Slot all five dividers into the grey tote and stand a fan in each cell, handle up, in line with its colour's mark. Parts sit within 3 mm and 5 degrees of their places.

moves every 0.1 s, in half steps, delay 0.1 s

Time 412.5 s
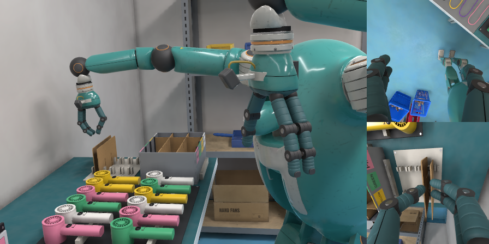C513 R410581587511599498402511515008t500487645i512512646m488512647e479519589 L529544390501600500466500594126t500575645i512426647m488426647e598504368

hold
R500512500
R497528500
R494542501
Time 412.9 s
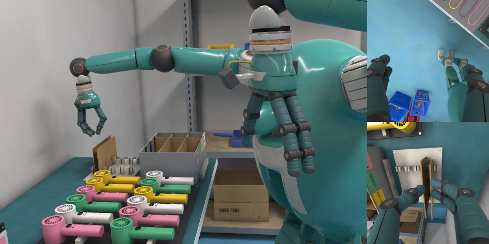C513 R410583587511599498402511515008t500487645i512512646m488512647e478520588 L529543390500600500466500594126t500575645i512426647m488426647e598504368

R493548500
R496542499
R498528499
R497516500
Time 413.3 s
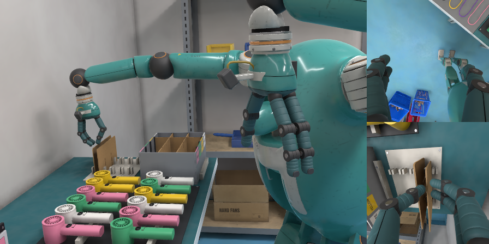C513 R409592587511599498402512515008t500487645i512512646m488512647e477526586 L529544390501600500466500594126t500575645i512426647m488426647e598504368

R496510502
R496508502
R496506499
R496506499
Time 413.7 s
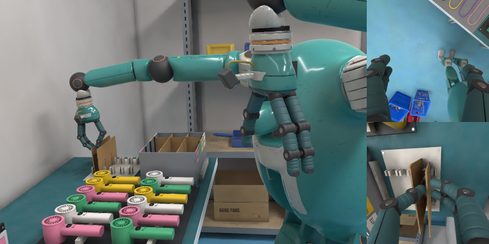C513 R408594588511599498402511516008t500487645i512512646m488512647e476528583 L529543390501600500466500594126t500575645i512426647m488426647e598504368

R494506501
R494506501
R494506501
hold
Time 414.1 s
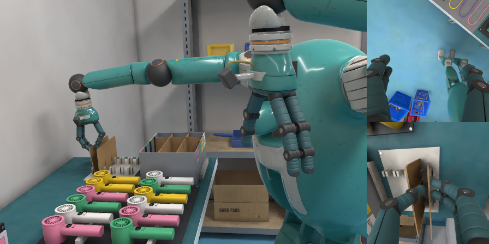C513 R407595588511599498402511515008t500487645i512512646m488512647e475531580 L529544390501600500466500594126t500575645i512426647m488426647e598504368

R500502500
hold
hold
Rt500504500i500496500m500495500
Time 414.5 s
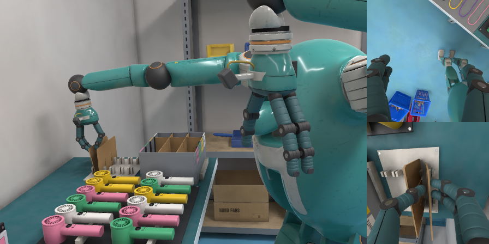C513 R407596588511599498402511515008t500487645i512512646m488512647e474532577 L529543390501600500466500594126t500575645i512426647m488426647e598504368

hold
Rm500495500
Rt500504501i500496501m500495500
Rt500499500i500496500m500500499
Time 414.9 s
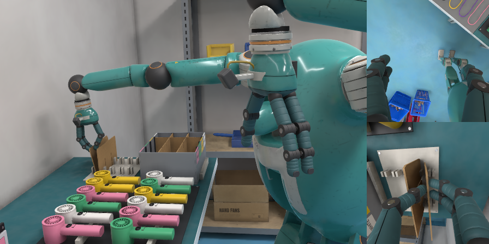C513 R407596588511599498402511515001t500490645i512509646m488508647e474532577 L529544390501600500466500594126t500575645i512426647m488426647e598504368

Rt500501500i500499500m500499500
Rt500512494i500492496m500490496
Rt500524486i500484491m500481491
Rt500530480i500477487m500475486
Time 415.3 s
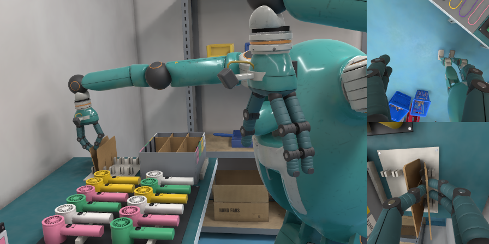C513 R407596588511599498402511516000t500491645i512507646m488507647e474532577 L529544390501600500466500594126t500575645i512426647m488426647e598504368

hold
R500494500
R500486500t500528482i500477487
R500472500
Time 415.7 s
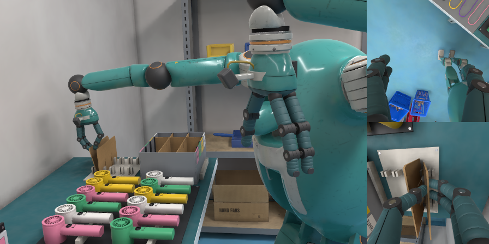C513 R407595588511599498402511515000t500493644i512506646m488506646e474531577 L529544390501600500466500594126t500575645i512426647m488426647e598504368

R500456500
R500440500
R501426498
R501414498
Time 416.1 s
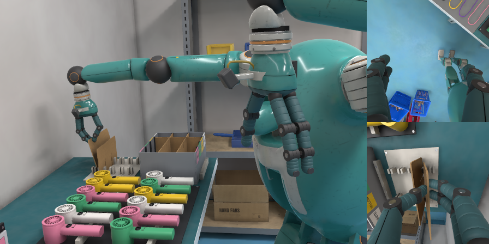C513 R407586588511599498402511515000t500493644i512506646m488506646e475526579 L529543390501600500466500594126t500575645i512426647m488426647e598504368

R502408497
R507422497500498500500e506456502
R514446501500492500500e521452552
R522462504500488500500e532458572
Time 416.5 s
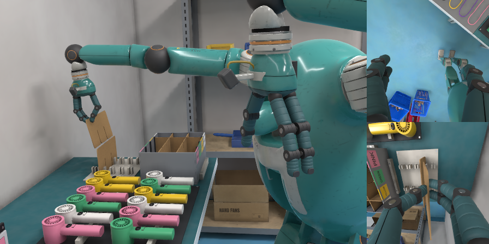C513 R408566587511599498402511514000t500493644i512506646m488506646e477514581 L529544390501600500466500594126t500575645i512426647m488426647e597504368

R526466502499488502500e530466564
R536478499497484500500e539470565
R546494498496476502500
R556504498498472503500
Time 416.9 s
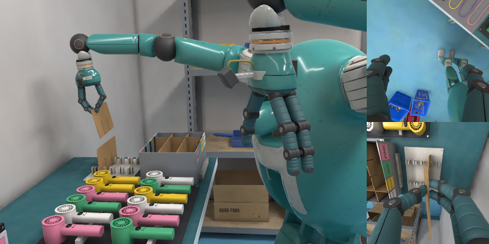C513 R415560588510600499400510502000t500493644i512506646m488506646e485507597 L529543390500600500466500594126t500575645i512426647m488426647e598504368

R564502500498468503500
R570502499496466502500
R571504497496466502500
R570504496496464502500
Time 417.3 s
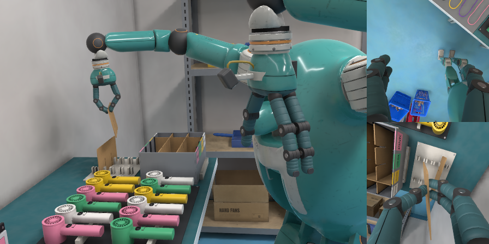C513 R427560588507600499402507481000t500493644i512506646m488506646e496505609 L529543390501600500466500594126t500575645i512426647m488426647e598504368

R570502496495464504500
R571502497495466504500
R570502499498466503500
R570502499498464503500
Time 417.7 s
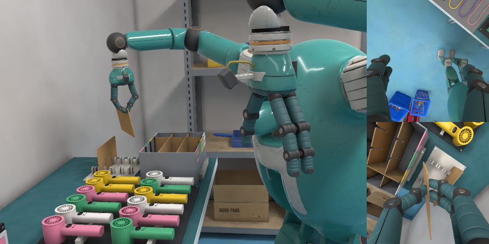C513 R445561587503600498412502452000t500493644i512506646m488506646e512504623 L529543390501600500466500594126t500575645i512426647m488426647e598504368

R570502499496464502500
R570502499496466502500
R570502499496466502500
R568502498496466502500
